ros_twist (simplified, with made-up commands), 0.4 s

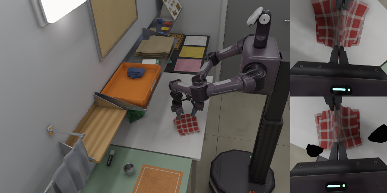R 416 72 99, 28 15 -95, 48 -88 0, 3. L 509 123 97, -6 -3 -100, -48 88 0, 4. Base. Camera 258 1483 1324, 27 -76 -59, -96 -28 -8

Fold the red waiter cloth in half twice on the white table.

right_twist: {linear: {x: 0.006, y: 0.001, z: 0.106}, angular: {x: -0.06, y: -0.05, z: 0.04}}
right_gripper: {position: 0.000}
left_twist: {linear: {x: 0.002, y: 0.002, z: 0.105}, angular: {x: -0.06, y: -0.04, z: 0.04}}
left_gripper: {position: 0.000}
cmd_vel: {linear: {x: 0.000, y: 0.000}, angular: {z: 0.000}}
